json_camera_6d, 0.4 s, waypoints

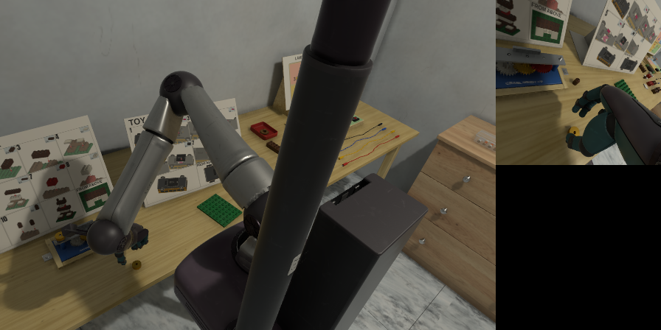R -331 241 930, -15 78 61, 10 -60 79, 36, tips 15 21 124, 24 72 126, 6 72 126, -10 40 66, -21 39 60. Base. Camera 1621, 14 -78 -61
{"arm": {"position": [-0.331, 0.241, 0.930], "rotation": [-0.985, -0.174, -0.013, 0.096, -0.600, 0.794], "gripper": 0.036, "thumb": [0.015, 0.021, 0.124], "index": [0.024, 0.072, 0.126], "middle": [0.006, 0.072, 0.126], "ring": [-0.010, 0.040, 0.066], "little": [-0.021, 0.039, 0.060]}, "base": [0.000, 0.000, 0.000]}

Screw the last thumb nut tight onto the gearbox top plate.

{"arm": {"position": [-0.307, 0.255, 0.936], "rotation": [-0.749, 0.319, -0.581, -0.648, -0.537, 0.540], "gripper": 0.036, "thumb": [0.014, 0.020, 0.124], "index": [0.024, 0.072, 0.126], "middle": [0.006, 0.072, 0.126], "ring": [-0.010, 0.040, 0.066], "little": [-0.021, 0.039, 0.059]}, "base": [0.000, 0.000, 0.000]}
